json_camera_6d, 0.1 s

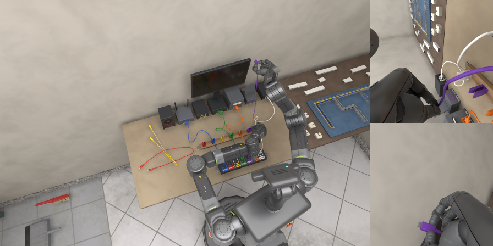R 355 -299 1229, -65 -49 58, 75 -55 37, 2, tips 16 34 106, 19 58 108, 6 45 63, -10 43 56, -22 42 51. L 405 29 1438, -22 -40 89, -96 23 -13, 0, tips 15 -40 126, 16 -54 126, 6 -44 64, -10 -41 58, -21 -40 52. Base. Camera 1461, -4 -48 -88
{"right": {"position": [0.355, -0.299, 1.229], "rotation": [-0.137, -0.677, -0.723, 0.749, -0.549, 0.371], "gripper": 0.002, "thumb": [0.016, 0.034, 0.106], "index": [0.019, 0.058, 0.108], "middle": [0.006, 0.045, 0.063], "ring": [-0.010, 0.043, 0.056], "little": [-0.022, 0.042, 0.051]}, "left": {"position": [0.405, 0.029, 1.438], "rotation": [0.157, 0.884, 0.441, -0.964, 0.235, -0.128], "gripper": 0.000, "thumb": [0.015, -0.040, 0.126], "index": [0.016, -0.054, 0.126], "middle": [0.006, -0.044, 0.064], "ring": [-0.010, -0.041, 0.058], "little": [-0.021, -0.040, 0.052]}, "base": [0.000, 0.000, 0.000]}

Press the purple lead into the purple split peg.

{"right": {"position": [0.354, -0.284, 1.269], "rotation": [-0.157, -0.702, -0.694, 0.769, -0.528, 0.361], "gripper": 0.000, "thumb": [0.018, 0.043, 0.102], "index": [0.020, 0.049, 0.103], "middle": [0.006, 0.045, 0.063], "ring": [-0.010, 0.044, 0.056], "little": [-0.021, 0.041, 0.051]}, "left": {"position": [0.413, 0.037, 1.484], "rotation": [0.225, 0.949, 0.219, -0.960, 0.254, -0.116], "gripper": 0.000, "thumb": [0.017, -0.064, 0.117], "index": [0.020, -0.031, 0.116], "middle": [0.006, -0.045, 0.063], "ring": [-0.010, -0.042, 0.056], "little": [-0.021, -0.041, 0.051]}, "base": [0.000, 0.000, 0.000]}
